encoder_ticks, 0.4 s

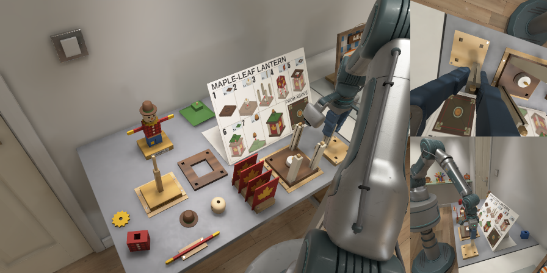R joints 59 51 87 0 41 -52, 355 -533 104, 0 0 -100, 11 99 0, 19. Torso joints 262. Base. Camera 39 240 852, 54 -41 -73, -61 -79 -1
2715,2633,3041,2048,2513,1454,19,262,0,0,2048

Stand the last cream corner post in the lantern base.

2714,2617,3043,2048,2527,1452,9,262,0,0,2048
